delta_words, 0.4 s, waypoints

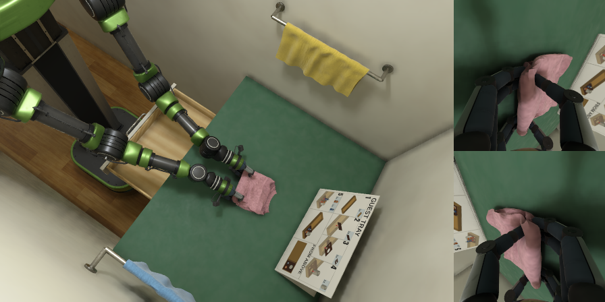R 164 1347 255, 56 79 -24, -73 61 31, 6, tips 0 -11 142, 12 12 145, -12 13 145. L 211 1345 366, 56 79 -25, 73 -61 -31, 9, tips 0 12 143, 12 -13 144, -12 -15 145. Base. Camera 2170, 8 94 33, 100 -9 0

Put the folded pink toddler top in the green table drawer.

R right 3 up 104 near 1 close 6t500518491i500486494m500484494 L right 3 up 103 near 1 tipaway 0 close 9t500482491i500513494m500515494 B500500500
